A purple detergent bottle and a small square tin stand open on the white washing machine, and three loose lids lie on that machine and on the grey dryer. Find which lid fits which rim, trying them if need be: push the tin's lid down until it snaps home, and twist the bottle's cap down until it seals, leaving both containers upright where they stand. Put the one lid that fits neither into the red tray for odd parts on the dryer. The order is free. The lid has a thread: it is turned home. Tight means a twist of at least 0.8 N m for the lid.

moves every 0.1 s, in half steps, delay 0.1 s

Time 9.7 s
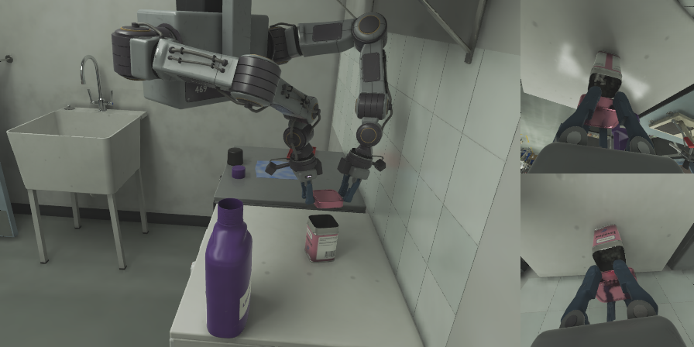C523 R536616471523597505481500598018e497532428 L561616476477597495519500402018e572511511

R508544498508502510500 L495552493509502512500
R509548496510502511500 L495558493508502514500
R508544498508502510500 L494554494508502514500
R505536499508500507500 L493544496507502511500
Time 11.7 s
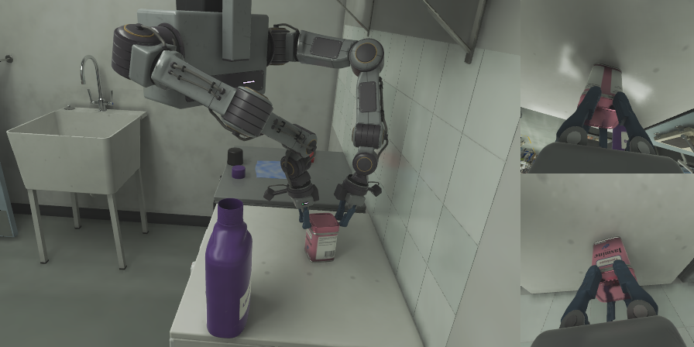C523 R536635471523597505482499598018e494548431 L561635476476597497518501402018e570527504

hold
R498496499 L500498500
R492488498499500497500 L506490501499500502500
R498472499500500496500 L503472499496498502500
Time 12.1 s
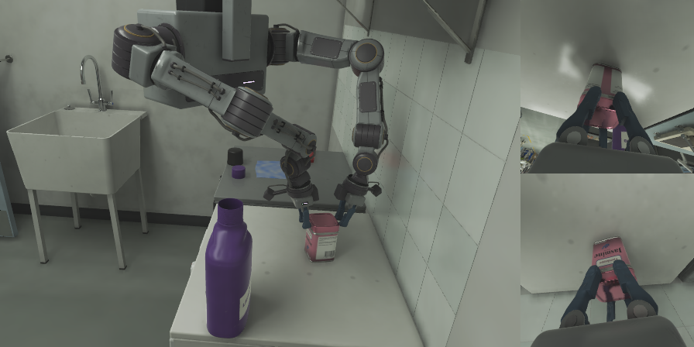C523 R535635471523597505482499598018e494548431 L561635476476597497518501402018e570527504

R511460502499498495500 L492458498497498505500e510470522
R529468506501498491500 L473468495498498508500
R540488507502500489500 L460488493498500511500
R531506507501500491500 L465506493
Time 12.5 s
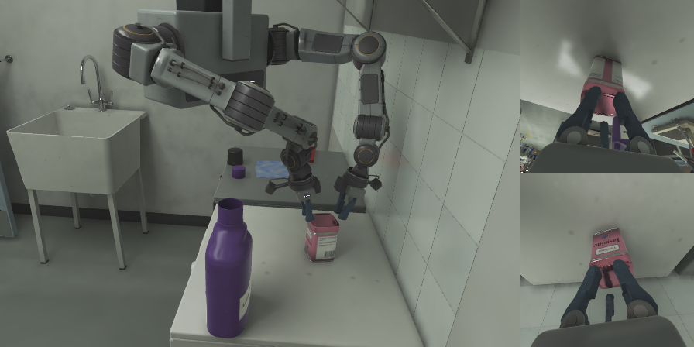C523 R539629472528596505481500598018e495544430 L557629475472596495519500402018e571523507

R519514504 L478514494499500506500
R508518502 L492518498
R504518500501500498500 L498518499
R500512500
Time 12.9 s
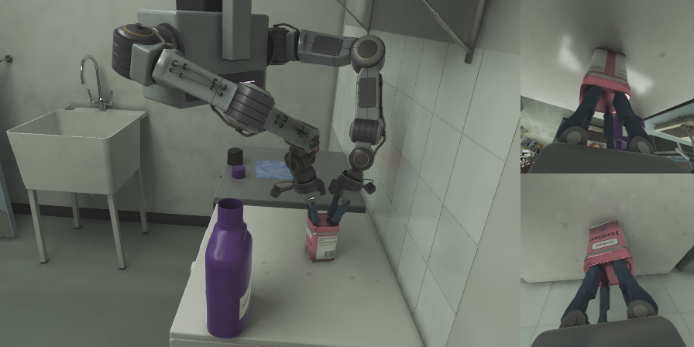C523 R542632472530595506481500598017e495546432 L555632474469595494519500402018e571525506

hold
hold
R492490498 L508488502
R483472497 L522466506500500500540
